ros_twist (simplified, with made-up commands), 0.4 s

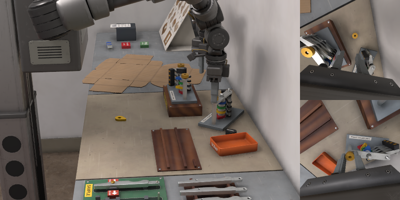R 560 -43 113, 0 0 -100, 28 96 0, 25. L 568 165 137, 0 0 -100, 82 -57 0, 35. Base. Camera 264 -1599 730, 5 93 -37, 100 -6 -2

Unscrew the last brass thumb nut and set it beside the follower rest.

right_twist: {linear: {x: 0.000, y: 0.000, z: 0.000}, angular: {x: 0.00, y: 0.00, z: -0.08}}
right_gripper: {position: 0.040}
left_twist: {linear: {x: 0.000, y: 0.000, z: 0.000}, angular: {x: 0.00, y: 0.00, z: 0.00}}
left_gripper: {position: 0.035}
cmd_vel: {linear: {x: 0.000, y: 0.000}, angular: {z: 0.000}}
